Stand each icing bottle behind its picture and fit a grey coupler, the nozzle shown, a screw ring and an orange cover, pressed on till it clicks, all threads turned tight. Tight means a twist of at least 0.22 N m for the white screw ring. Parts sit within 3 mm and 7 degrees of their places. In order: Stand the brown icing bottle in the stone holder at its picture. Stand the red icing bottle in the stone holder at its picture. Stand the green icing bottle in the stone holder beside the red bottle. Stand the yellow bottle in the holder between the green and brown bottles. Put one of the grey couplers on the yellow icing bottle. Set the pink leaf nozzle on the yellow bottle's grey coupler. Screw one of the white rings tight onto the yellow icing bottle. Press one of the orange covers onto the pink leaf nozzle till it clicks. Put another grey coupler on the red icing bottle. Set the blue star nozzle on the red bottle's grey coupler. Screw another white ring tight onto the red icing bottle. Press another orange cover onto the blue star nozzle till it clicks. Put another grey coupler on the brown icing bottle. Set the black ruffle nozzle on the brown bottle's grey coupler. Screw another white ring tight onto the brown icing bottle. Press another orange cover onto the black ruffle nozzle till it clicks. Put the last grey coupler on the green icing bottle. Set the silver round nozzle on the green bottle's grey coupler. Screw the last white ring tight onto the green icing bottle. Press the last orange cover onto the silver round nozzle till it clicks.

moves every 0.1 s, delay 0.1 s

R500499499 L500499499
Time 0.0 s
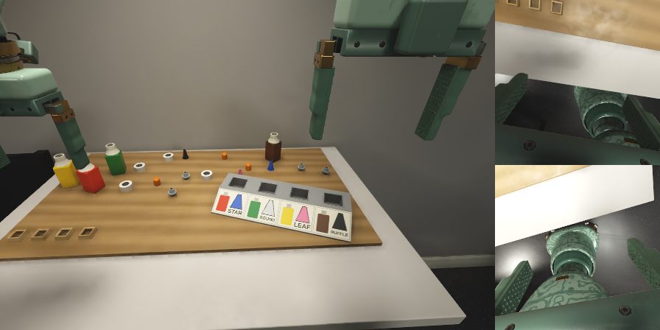C532 R533526309499600501600501499110e592493273 L424545322500600500600500499110e381514268 E501532

R500496499 L500496499e501494498
R500489498e499488495 L500489498e502482493
R500480497501500500500e498479492 L500480497501500500500e504471491
R500474497e497474491 L500473497e505467491
R500474498e495474492 L500473498e506467493
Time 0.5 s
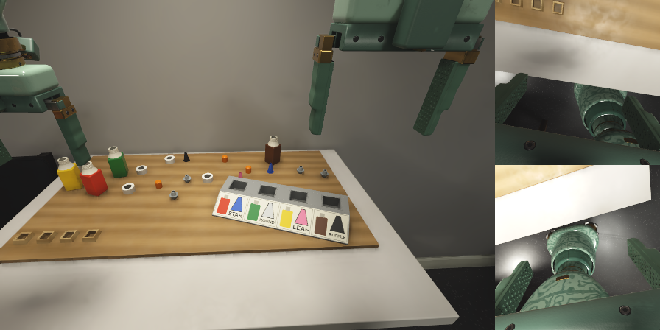C532 R533525311499600501600501499110e591492273 L424544325500600501600500499110e382510268 E501532

R500476501e495475493 L500476501e507469494
R500480502e496478495 L500481502e506474496
R500488501e499483497 L500488501e503480498
R500496501 L500496500499500500500e502489499
R501500501499500500500 L500500500
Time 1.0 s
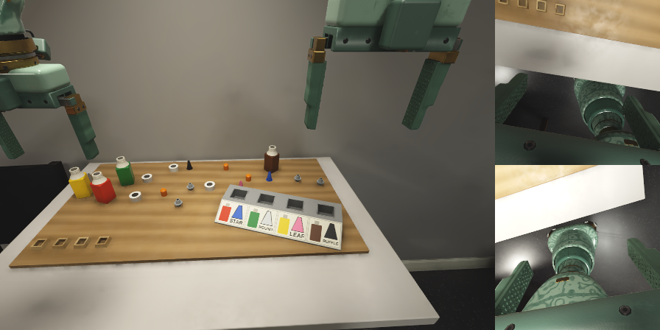C532 R533527316499600501600501499110e590492276 L424546330500600500600500499110e385507271 E501532

R501501501499500500500
hold
hold
R500498498
B502501496
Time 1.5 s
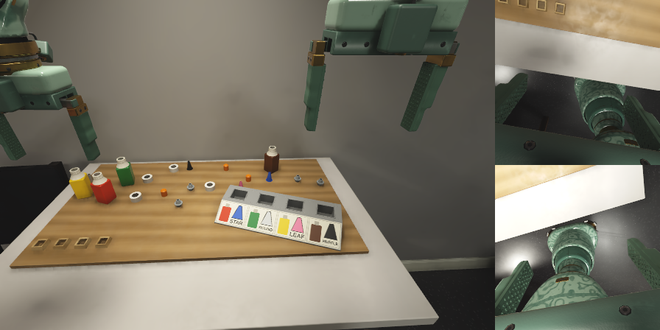C532 R533527316499600500600501499110e590492275 L424545330500600500600500499110e385507270 E501532

B505501489
B508502482
B511503476
B514504470
B516505465
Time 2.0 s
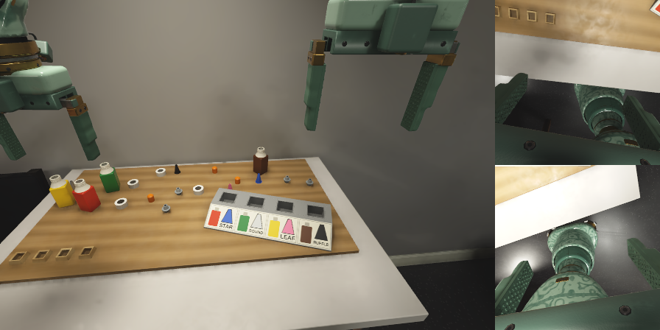C532 R533527316499600501600501499110e590492275 L424545330500600500600500499110e385507270 E501532

B518505460
B521505455
B523506451
B524506447
B525506446
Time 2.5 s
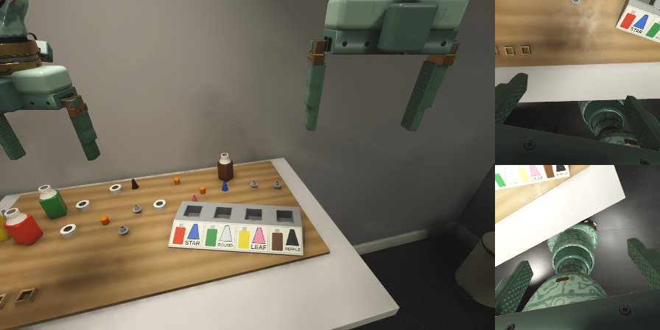C532 R533527316499600500600501499110e590492275 L424546329500600500600500499110e385507270 E501532

B526507444
B527507443
B526506443
B526506445
L501499499 B525506446
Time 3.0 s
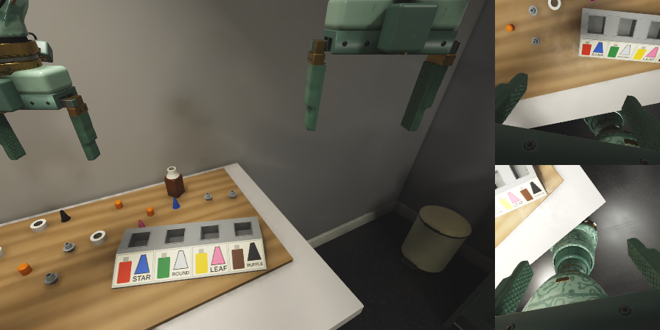C532 R533527316499600500600501499110e590492275 L424546329500600500600500499110e385507270 E501532

B524506448
B522506451
B521506455
B519505460
B516504465
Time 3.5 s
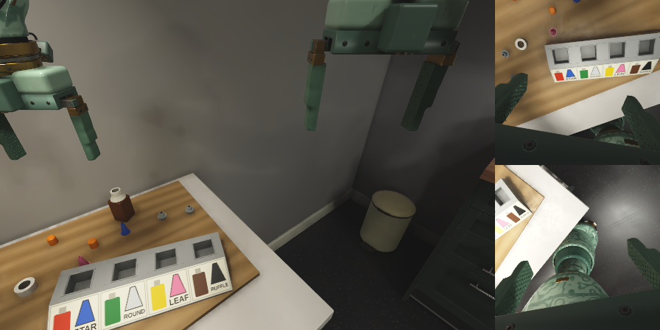C532 R533527316499600500600501499110e590492275 L424546330500600500600500499110e385507270 E501532

B513504470
B511503476
B508502483
B505501490
hold
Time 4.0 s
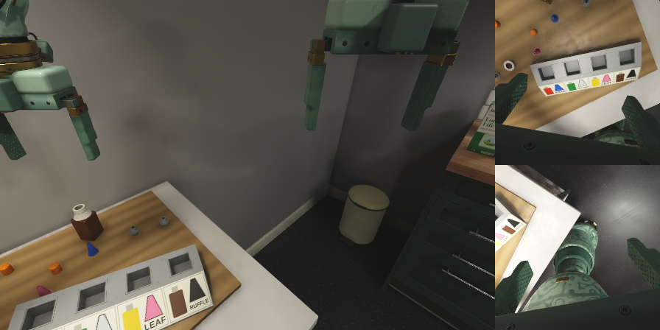C532 R533527316499600500600501499110e590492275 L424546330500600500600500499110e385507270 E501532

hold
hold
E509501
E531505
E563510
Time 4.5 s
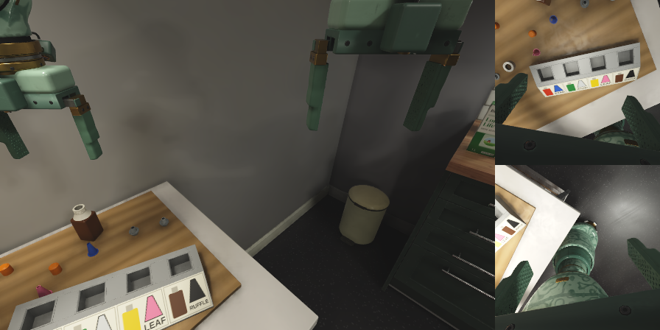C532 R537527315499600500600501495110e591492272 L428545332500600500600500495110e387507274 E503532

E597515
E623519
E639522
E643523
E634521
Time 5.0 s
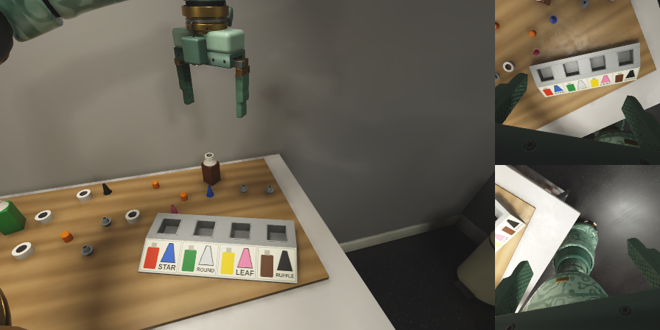C538 R582524277500600501578501437110e600489209 L504543355500600500578500437110e437505332 E539538

E612517
E580512
hold
hold
hold
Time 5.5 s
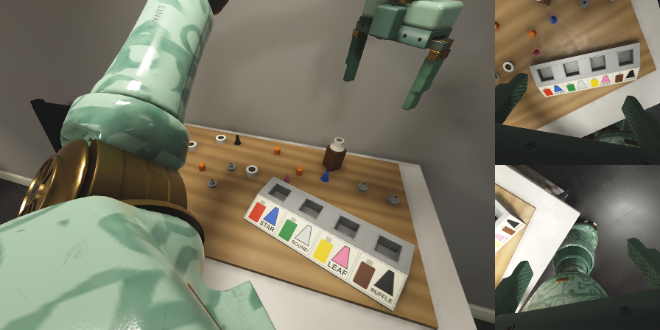C541 R594523239500600501546501411110e584488170 L555542342500600500545500411110e485503349 E563542

hold
hold
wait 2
R500505492500502500500 L501506507
R501511483500504500500 L502513516
R503518473500504500500 L504521526
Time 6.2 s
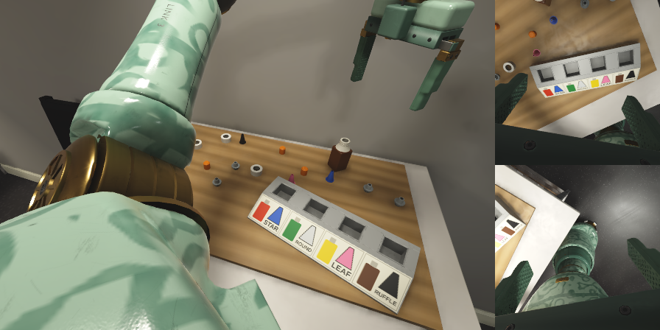C541 R595524236500600501543501410110e585490166 L557544344500600500544500410110e486505350 E563542

R504524466500504500500 L506527533501501500500
R504527462500504500500 L506532536
R504527461500504500500 L506533536
R503527461500504500500 L505534536
R503526461499504500500 L505534535500501500500
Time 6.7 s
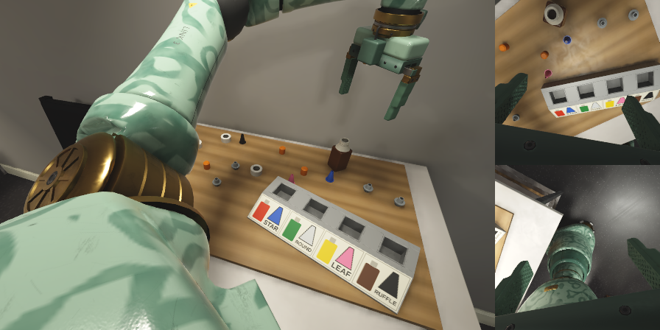C541 R597538218501600501536501407110e586501145 L560559362500600500544500410110e489516354 E563542

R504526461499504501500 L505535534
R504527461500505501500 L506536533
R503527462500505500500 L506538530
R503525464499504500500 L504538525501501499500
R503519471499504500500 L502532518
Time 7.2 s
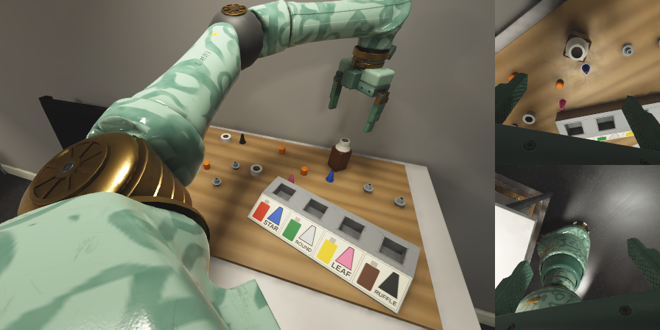C541 R599553197500600501528501404110e581514126 L563579380499600499543500410110e495528355 E563542

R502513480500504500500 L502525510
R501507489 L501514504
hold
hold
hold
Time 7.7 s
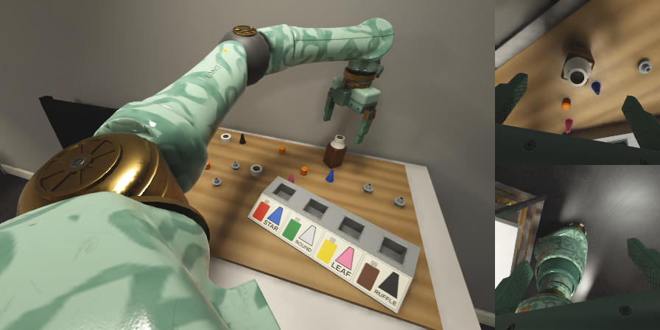C541 R600558189500600501524501403110e579518121 L564588383500600500542500409110e497532355 E563542

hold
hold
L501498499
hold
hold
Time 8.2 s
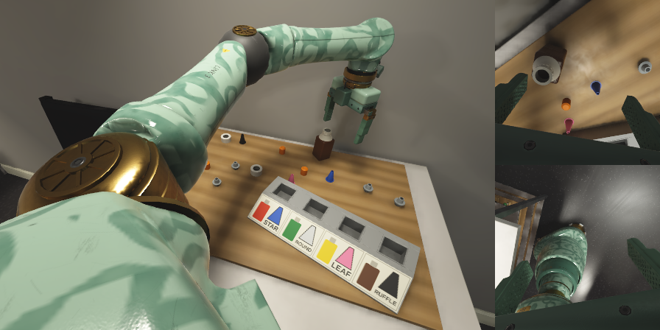C541 R600558189500600501524501403110e579518121 L564588383500600500542500409110e497531355 E563542

hold
L491504514502502496460
L484511526504504492460
L484520526504504491464
L490527518503503492500
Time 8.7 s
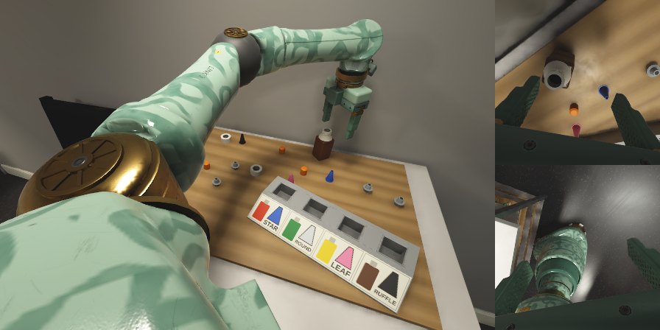C541 R600558189500600501524501403110e579518121 L560591390507600503539500408070e489535357 E563542

L495532508
L498534502e498510500
L499528500
L500517500
hold
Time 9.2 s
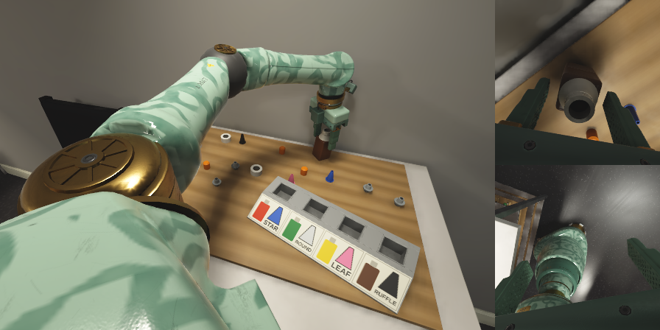C541 R600558189500600501524501403110e579518121 L558607394513599505537500407063e487541358 E563542

L500501500
hold
hold
L499500499500500500475
hold
hold
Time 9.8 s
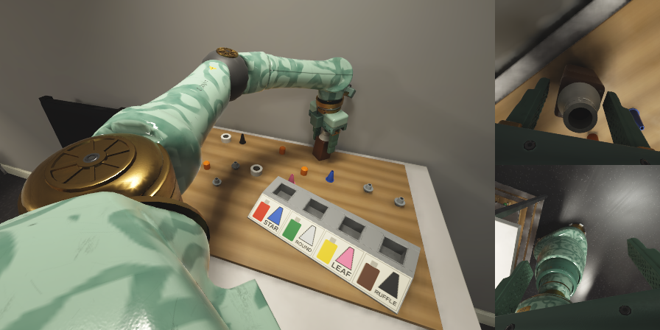C541 R600558189500600501524501403110e579518121 L558608394513599505537500407044e487541358 E563542

L500499500
hold
L500499500500500500496
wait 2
L501488496
L502477489
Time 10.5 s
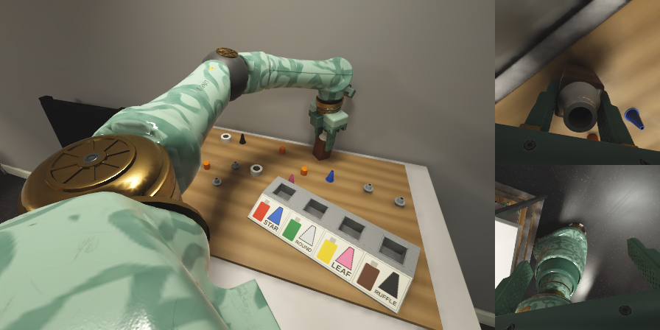C541 R600558189500600501524501403110e579518121 L558607393513599505537500407041e487540358 E563542

L505472474500498500500
L508474460500495500500
L510478452500492500500
L510483449500491500500
L511486448499490500500
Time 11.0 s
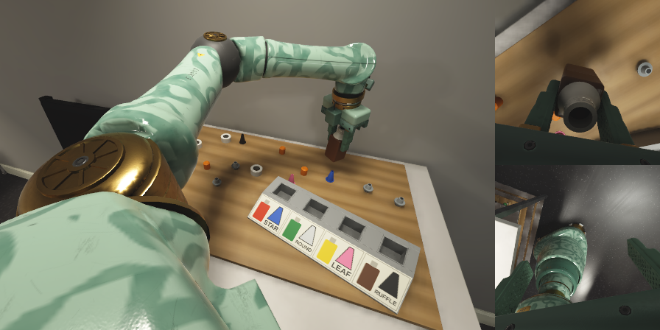C541 R600558189500600501524501403110e579518121 L563594373512599507547501411041e484534358 E563542

L511488447499490500500e509487497
L511490446500490500500e515484495
L512491446500489500500
L512493446499490500500
L511495446499490500500
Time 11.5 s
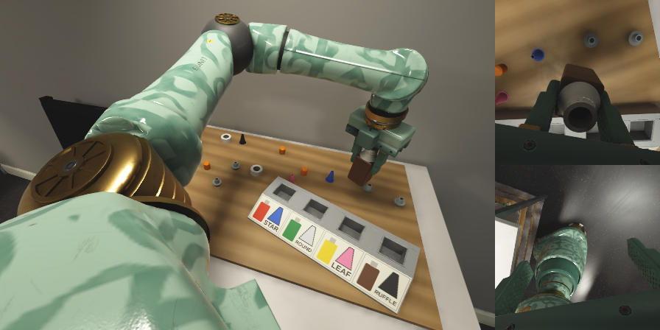C541 R600558189500600501524501403110e579518121 L569590344511599509563500422041e493527356 E563542

L511497446500490500500
L511499447500490499500
L511503447500490499500
L510507450499490500500
L508512462499491500500
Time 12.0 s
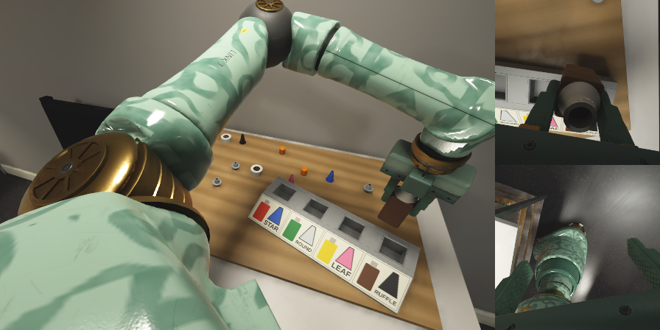C541 R600558189500600501524501403110e579518121 L575591316509599511576500435041e509521347 E563542

L505515476500494500500
L502510489500497499500
hold
hold
hold
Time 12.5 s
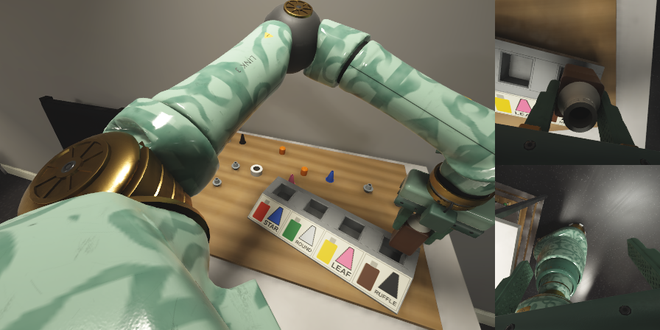C541 R600558189500600501524501403110e579518121 L576596309509599511580500440041e514522344 E563542

L494503497500501500500
L489507495500502500500
L491510496500502500500
L496512499
L499516500
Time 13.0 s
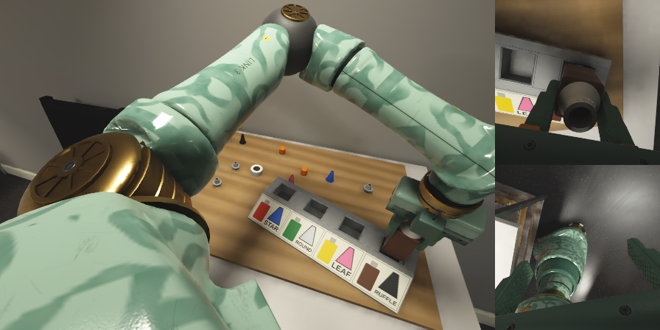C541 R600558189500600501524501403110e579518121 L573600308509599511579500438041e514524345 E563542

L500519500
L499515500
L499509500500500500500
L500504500
hold
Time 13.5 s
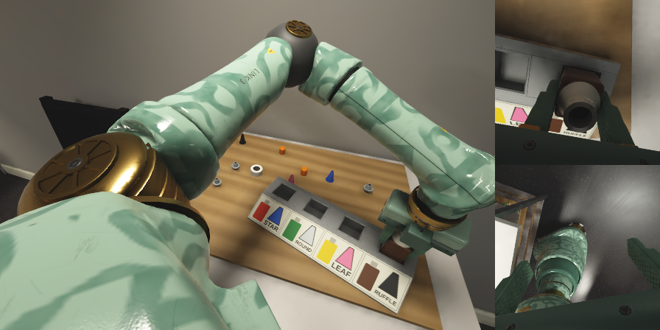C541 R600558189500600501524501403110e579518121 L573607308509599511579500438041e515528345 E563542

hold
L500500499500500500515
L500499499
hold
hold
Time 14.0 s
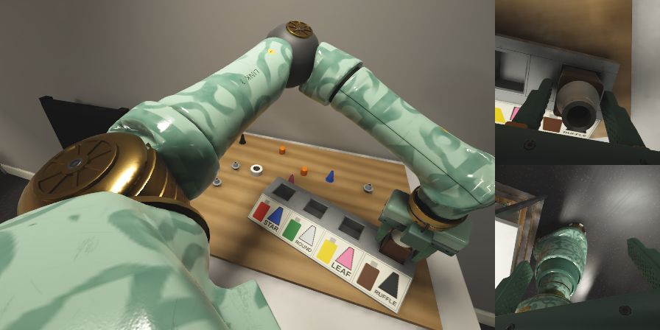C541 R600558189500600501524501403110e579518121 L573606308509599511579500438056e515528345 E563542

L499499500
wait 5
L499500501
hold
L499500500
hold
hold
L500486500500500500506
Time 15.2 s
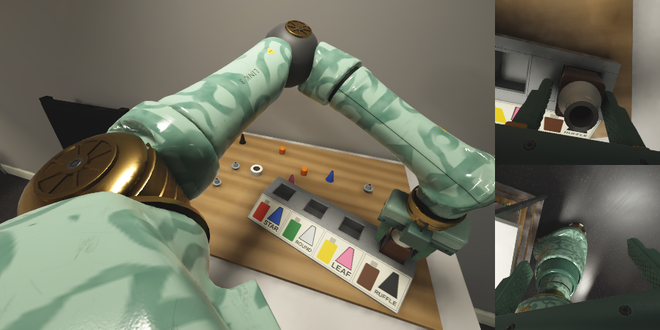C541 R600558189500600501524501403110e579518121 L573607308509599511579500438056e515528345 E563542

L499472500
L493461503
L485456507499499501500
L473460514499496501500
L463469520499493501500
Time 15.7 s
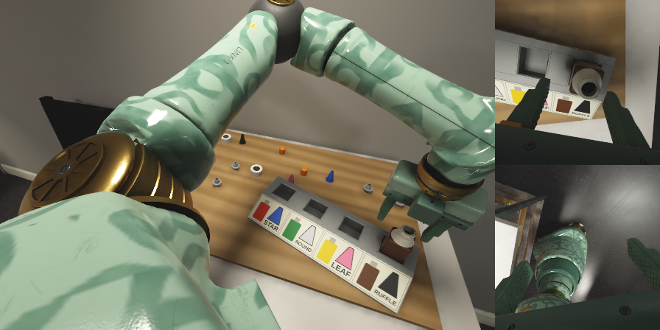C541 R600558189500600501524501403110e579518121 L567587311508599510580499440062e505517348 E563542

L457478524499489501500
L454484525499486501500
L452488526499485502500
L451491526499484502500
L451494526499484502500
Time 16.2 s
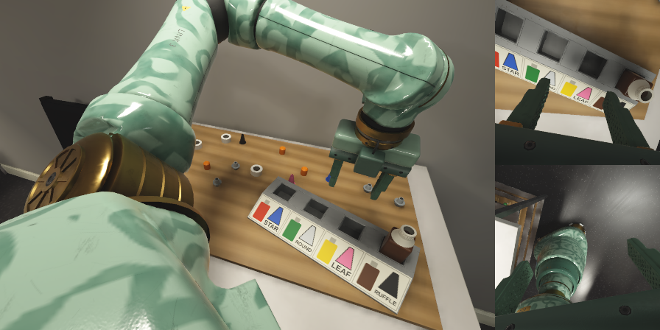C541 R600558189500600501524501403110e579518121 L543579325505599510592499461062e478515356 E563542

L451495527499484501500
L451497527499485501500
L451499526499485501500
L452500525499484502500
L452501526499484502500
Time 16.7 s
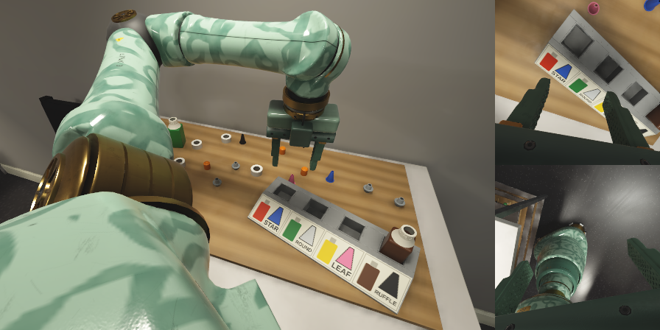C541 R600558189500600501524501403110e579518121 L517577339502600508599499489062e447531356 E563542

Re500500501 L452502526499485501500e456546484
L451503527499484501500e457538479
L450503528500483502500e458525475
L451503527500484501500e460514472
L451504526499485501500e463505471
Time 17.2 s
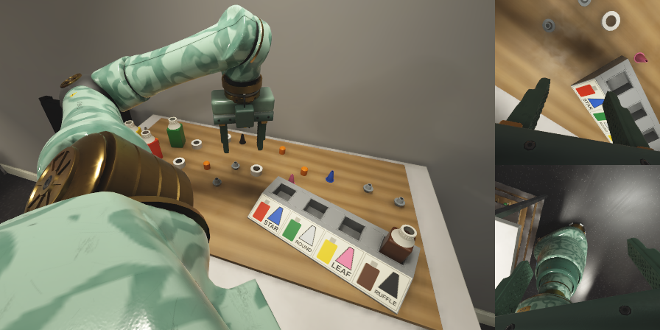C541 R600558189500600501524501403110e579518121 L492578353500600506598499517062e424549344 E563542

L450505527499484501500e465499470
L451505527499484501500e469496471
L451505526499484501500e475494472
L451506526500484501500e476491473
L451507527500484501500e483493478
